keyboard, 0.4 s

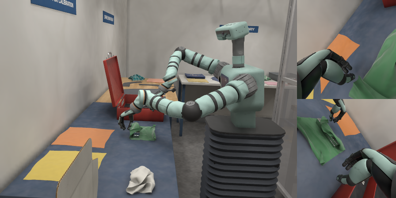R 60 429 1570, 8 100 1, -97 8 -21, 24, tips 13 21 104, 18 58 105, 3 58 105. L -102 480 1362, 0 100 0, 98 0 -21, 10, tips 13 -27 104, 18 -49 106, 3 -50 105. Base. Camera 528, 1 23 97, 100 -4 0

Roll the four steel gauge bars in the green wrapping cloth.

L> d12 f8 x2 thumb 0 -1 1 index 0 -2 0 middle 0 -1 0
